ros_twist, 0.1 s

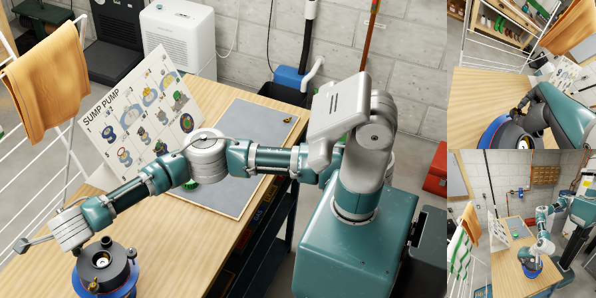R 635 128 169, 0 -4 -100, 76 -65 3, 4, tips 16 33 125, 16 60 126, 7 44 70, -10 41 62, -21 40 56. Base. Camera -16 620 1194, 33 -64 -70, -89 -45 -1

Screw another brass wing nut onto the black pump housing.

twist: {linear: {x: -0.014, y: 0.016, z: 0.009}, angular: {x: 0.16, y: 0.11, z: 0.00}}
gripper: {position: 0.007}
thumb: {thumb_x: 0.000, thumb_y: -0.010, thumb_z: 0.001}
index: {index_x: -0.001, index_y: 0.020, index_z: 0.003}
middle: {middle_x: 0.000, middle_y: 0.000, middle_z: 0.000}
ring: {ring_x: 0.000, ring_y: 0.000, ring_z: 0.000}
little: {little_x: 0.000, little_y: 0.000, little_z: 0.000}
cmd_vel: {linear: {x: 0.000, y: 0.000}, angular: {z: 0.00}}
